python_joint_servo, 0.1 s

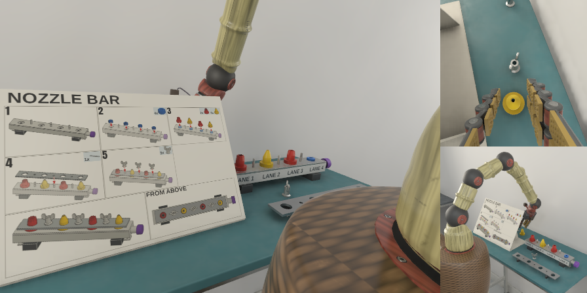R joints 1 31 30 86 53 43 53, 648 144 83, 7 54 -84, 99 -12 0, 39. Torso joints 282. Base. Camera 0 247 289, 89 -37 -25, -37 -93 6
arm.servo_j([0.013, 0.537, 0.520, 1.496, 0.927, 0.750, 0.927])
arm.gripper.move(0.039)
torso.move(0.282)
base.move(0.000, 0.000, 0.000)

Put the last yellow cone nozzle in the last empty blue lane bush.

arm.servo_j([0.013, 0.576, 0.544, 1.473, 0.961, 0.729, 0.880])
